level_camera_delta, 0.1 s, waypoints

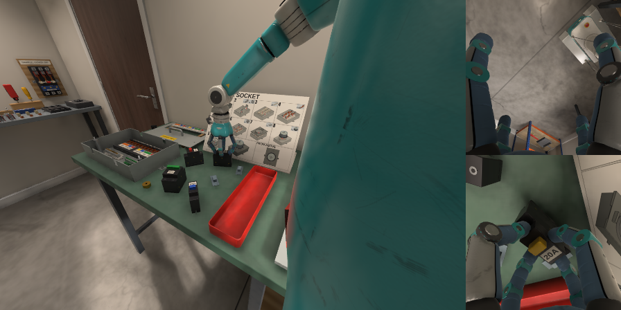R -42 302 552, -1 100 -1, 99 1 -11, 41, tips 0 -27 122, 16 0 123, 0 28 122, -16 0 123. L -470 -79 -70, 0 100 0, 50 0 87, 126, tips 0 73 123, 73 0 123, 0 -73 123, -73 0 123. Base. Head -60 30. Camera 368, 0 50 87, 100 0 0

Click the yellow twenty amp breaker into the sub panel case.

R500470500500502500485t500531482i461500465m500459473r540500463 L500500500500500500500 B500500500 E504500
